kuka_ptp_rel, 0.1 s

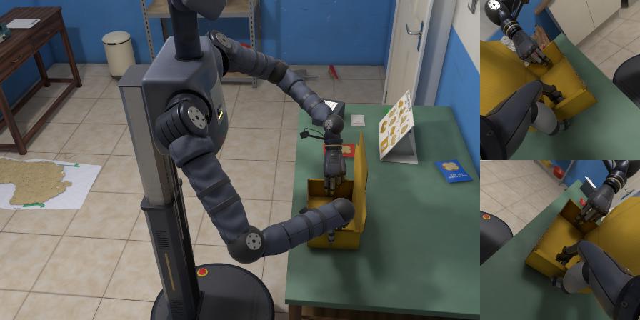R joints 36 34 -58 86 77 -63 -59, 462 -112 866, 0 -4 -100, -2 100 -4, 22, tips 16 28 124, 25 65 126, 7 66 125, -10 42 57, -22 42 52. L joints 45 42 -76 89 89 -47 -58, 459 122 870, 3 -1 -100, -3 100 -1, 35, tips 15 -22 125, 24 -72 125, 6 -72 126, -10 -39 65, -22 -39 60. Torso joints 840. Base. Camera 385 -1195 1987, -14 79 -60, 99 13 -6

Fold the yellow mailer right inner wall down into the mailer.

R: PTP_REL {A1 1.29, A2 -1.20, A3 -1.84, A4 0.31, A5 -3.86, A6 -1.86, A7 3.71}
R: GRIP(19.5)
R: SET_thumb({thumb_x -1.1, thumb_y -1.4, thumb_z 1.0})
R: SET_index({index_x -0.5, index_y -3.6, index_z 0.0})
R: SET_middle({middle_x -0.5, middle_y -2.6, middle_z 0.0})
R: SET_ring({ring_x 0.0, ring_y -1.0, ring_z 5.0})
R: SET_little({little_x 0.3, little_y -1.5, little_z 3.9})
